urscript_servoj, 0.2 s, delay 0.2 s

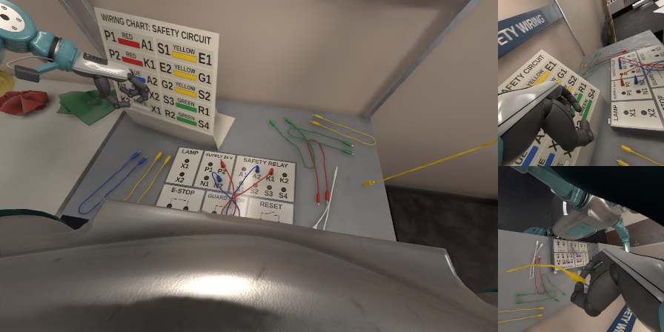R joints 141 57 -97 74 138 -115 -96, 391 -354 1392, 38 1 -93, -56 80 -22, 1, tips 18 36 105, 19 59 107, 6 44 63. L joints 65 80 -61 96 117 -69 -42, 416 378 1078, -15 -10 -98, -58 81 0, 9, tips 18 -30 107, 18 -65 108, 7 -43 74. Torso joints 390. Base. Camera 104 9 1425, 44 6 -90, 14 -99 0
servoj([2.4557, 0.9993, -1.6943, 1.2832, 2.4081, -2.0116, -1.6733]) # right
rq_move(254) # right
set_thumb([0.018, 0.036, 0.105]) # right
set_index([0.019, 0.059, 0.107]) # right
set_middle([0.006, 0.044, 0.063]) # right
servoj([1.1394, 1.3951, -1.0655, 1.6707, 2.0435, -1.2092, -0.7335]) # left
rq_move(230) # left
set_thumb([0.018, -0.030, 0.107]) # left
set_index([0.018, -0.065, 0.108]) # left
set_middle([0.007, -0.043, 0.074]) # left
set_torso([0.390])
set_base([0.000, 0.000, 0.0000])

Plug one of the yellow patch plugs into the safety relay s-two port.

servoj([2.6318, 0.8958, -1.9218, 1.1407, 2.4811, -2.0087, -1.7165]) # right
set_thumb([0.018, 0.041, 0.103]) # right
set_index([0.020, 0.053, 0.105]) # right
set_middle([0.006, 0.045, 0.063]) # right
servoj([1.1404, 1.3950, -1.0649, 1.6712, 2.0434, -1.2104, -0.7322]) # left
set_thumb([0.018, -0.029, 0.107]) # left
set_index([0.018, -0.064, 0.108]) # left
set_base([0.000, 0.000, -0.0003])
